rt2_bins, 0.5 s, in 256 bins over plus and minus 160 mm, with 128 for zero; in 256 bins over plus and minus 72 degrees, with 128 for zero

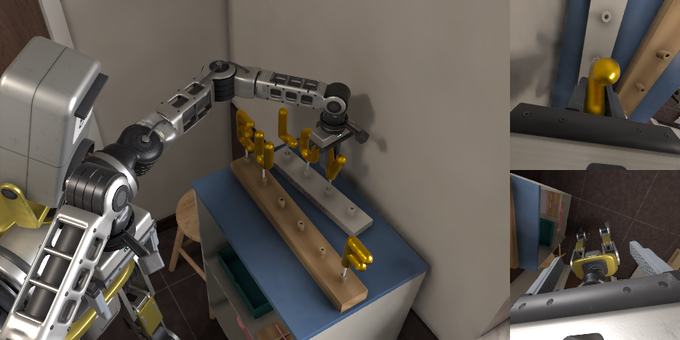R 270 -69 451, 0 0 -100, 0 -100 0, 110. L 356 597 157, 2 0 -100, -41 -91 0, 26. Base. Camera 643 -347 1144, -33 60 -73, 88 47 0

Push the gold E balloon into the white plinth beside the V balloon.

0 128 128 128 128 128 128 0 128 128 128 128 128 128 133 128 128 128
